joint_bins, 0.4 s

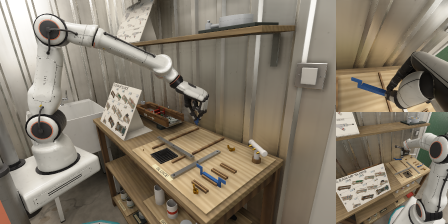R joints 40 11 107 -27 28 29, 544 -416 154, 10 2 -99, 50 -86 3, 0, tips 21 58 176, 23 76 178, 9 64 89, -15 60 80, -31 59 72. Torso joints 478. Base. Camera -213 -814 483, 75 57 -33, 58 -81 -7

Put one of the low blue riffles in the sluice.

99 124 133 61 155 216 0 128 128 128 128 128 128 128 128 128 128 128 128 128 128 128 128 128 128 128
